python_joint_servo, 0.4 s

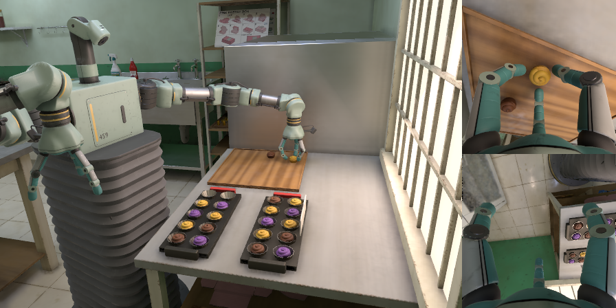R joints 114 69 -87 130 -114 131 127, 331 -320 279, 0 0 -100, 37 93 0, 142, tips 0 -82 147, 71 41 147, -71 41 147. L joints 75 61 -84 42 -118 96 -71, 486 644 35, 0 0 -100, 93 -38 0, 50, tips 0 33 146, 29 -16 147, -28 -16 146. Torso joints 339. Base. Camera 1075 -744 623, -52 78 -35, 84 54 -5
right.servo_j([1.985, 1.207, -1.510, 2.262, -1.995, 2.285, 2.224])
right.gripper.move(0.142)
right.move_thumb(0.000, -0.082, 0.147)
right.move_index(0.071, 0.041, 0.147)
right.move_middle(-0.071, 0.041, 0.147)
left.servo_j([1.305, 1.069, -1.462, 0.728, -2.063, 1.667, -1.243])
left.gripper.move(0.050)
left.move_thumb(0.000, 0.033, 0.146)
left.move_index(0.029, -0.016, 0.147)
left.move_middle(-0.028, -0.016, 0.146)
torso.move(0.339)
base.move(0.000, 0.000, 0.000)

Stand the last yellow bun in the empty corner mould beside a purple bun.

left.gripper.move(0.036)
left.move_thumb(0.000, 0.025, 0.146)
left.move_index(0.021, -0.012, 0.147)
left.move_middle(-0.021, -0.012, 0.147)
